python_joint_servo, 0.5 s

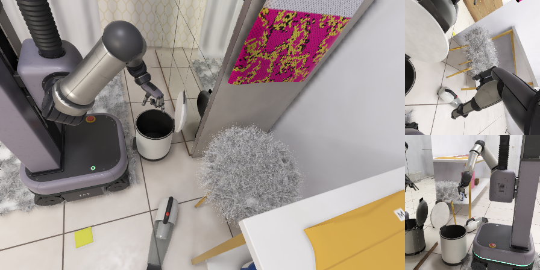R joints 145 8 51 131 102 78 -50, 355 -58 528, -11 -24 -96, 81 -58 6, 55, tips 13 -8 104, 13 83 106, 5 37 62, -9 34 55. Torso joints 306. Camera 213 -658 1197, 36 50 -79, 92 -31 23
arm.servo_j([2.531, 0.141, 0.891, 2.287, 1.785, 1.368, -0.875])
arm.gripper.move(0.055)
arm.move_thumb(0.013, -0.008, 0.104)
arm.move_index(0.013, 0.083, 0.106)
arm.move_middle(0.005, 0.037, 0.062)
arm.move_ring(-0.009, 0.034, 0.055)
torso.move(0.306)

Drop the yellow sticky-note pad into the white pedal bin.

arm.servo_j([2.277, 0.003, 0.589, 2.378, 1.640, 1.253, -0.315])
arm.move_thumb(0.013, -0.008, 0.105)
arm.move_index(0.013, 0.086, 0.105)
arm.move_ring(-0.009, 0.033, 0.054)
